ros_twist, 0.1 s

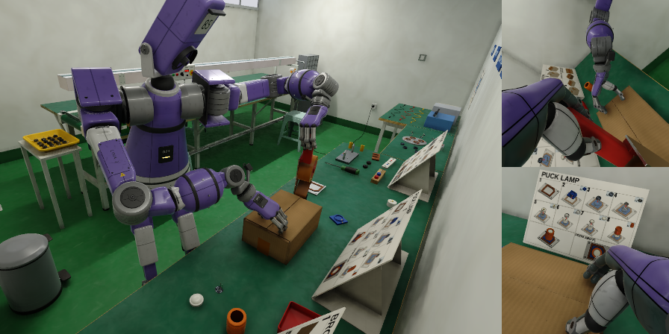R 378 247 923, -10 41 -91, 93 36 6, 70, tips 17 6 124, 21 91 126, 4 91 125, -11 91 121. L 318 415 1147, 18 4 -98, -36 93 -3, 18, tips 19 -23 124, 22 -57 125, 3 -56 125, -12 -49 119. Base. Camera 953 -280 1522, -72 52 -46, 55 83 8

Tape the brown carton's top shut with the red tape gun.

right_twist: {linear: {x: 0.000, y: 0.000, z: 0.000}, angular: {x: 0.00, y: 0.00, z: 0.00}}
right_gripper: {position: 0.073}
right_thumb: {thumb_x: 0.000, thumb_y: 0.000, thumb_z: 0.000}
right_index: {index_x: 0.000, index_y: 0.000, index_z: 0.000}
right_middle: {middle_x: 0.000, middle_y: 0.000, middle_z: 0.000}
right_ring: {ring_x: 0.000, ring_y: 0.000, ring_z: 0.000}
left_twist: {linear: {x: 0.026, y: -0.064, z: 0.000}, angular: {x: 0.30, y: 0.14, z: -0.05}}
left_gripper: {position: 0.004}
left_thumb: {thumb_x: 0.000, thumb_y: 0.000, thumb_z: 0.000}
left_index: {index_x: 0.000, index_y: 0.000, index_z: 0.000}
left_middle: {middle_x: 0.000, middle_y: 0.000, middle_z: 0.000}
left_ring: {ring_x: 0.000, ring_y: 0.000, ring_z: 0.000}
cmd_vel: {linear: {x: 0.000, y: 0.000}, angular: {z: 0.00}}
